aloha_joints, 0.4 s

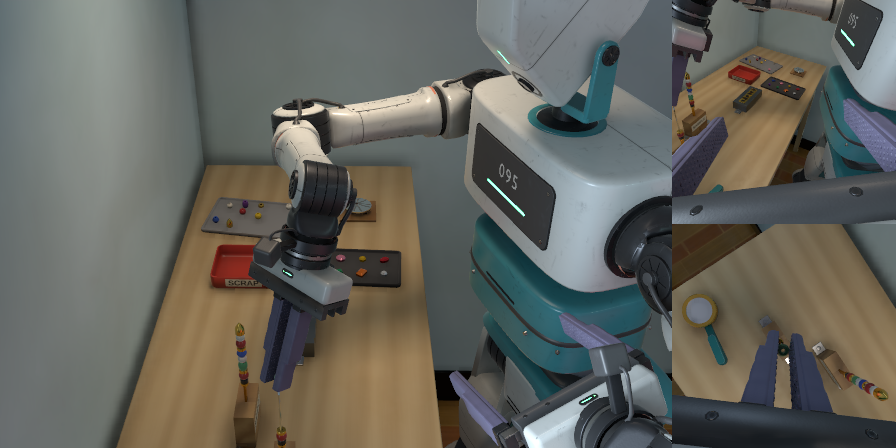R joints 88 6 -75 88 -108 93 52, 501 67 1048, 30 14 -94, 45 -89 1, 13. L joints 5 53 35 116 -40 104 -27, 279 258 1180, -6 -95 -32, -96 -4 29, 128. Torso joints 398. Base. Camera 677 799 1780, -28 -79 -55, -94 34 -1
[0.096, 0.930, 0.604, 2.017, -0.695, 1.809, -0.464, 1.00, 1.542, 0.104, -1.313, 1.531, -1.886, 1.626, 0.904, 0.10, 0.398, 0.000, 0.000, 0.000]

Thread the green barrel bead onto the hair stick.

[0.095, 0.930, 0.604, 2.017, -0.695, 1.809, -0.464, 1.00, 1.539, 0.096, -1.317, 1.517, -1.894, 1.616, 0.904, 0.07, 0.398, 0.000, 0.000, 0.000]
